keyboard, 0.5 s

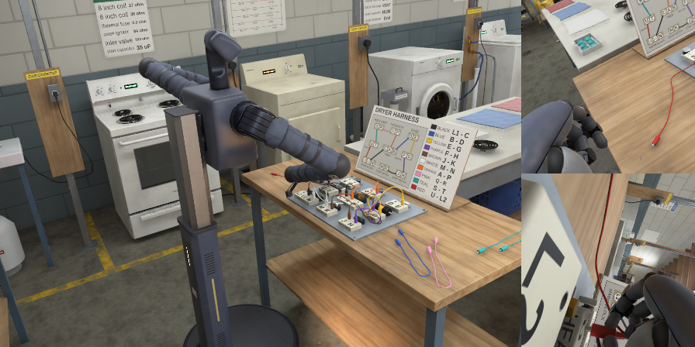R 242 821 1844, 89 45 2, 2 -7 100, 0, tips 14 36 106, 19 56 108, 7 45 62, -10 43 55, -22 42 51. L -159 594 2143, 12 94 -32, -94 0 -35, 14, tips 17 -27 106, 17 -67 108, 6 -44 74, -10 -40 66, -22 -39 60. Base. Camera 865, -3 38 92, 100 8 0

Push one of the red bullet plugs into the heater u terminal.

R> f8 s1
